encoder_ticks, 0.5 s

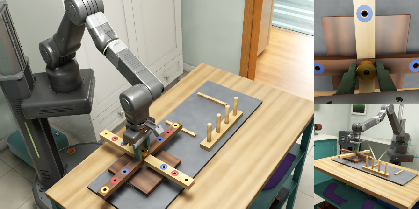R joints 51 54 58 0 68 168, 408 -537 100, 0 0 -100, -63 -78 0, 33. Torso joints 482. Camera 485 -1423 1013, -1 78 -63, 100 -4 -8
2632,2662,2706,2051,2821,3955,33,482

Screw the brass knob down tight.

2632,2663,2706,2050,2823,3822,48,482
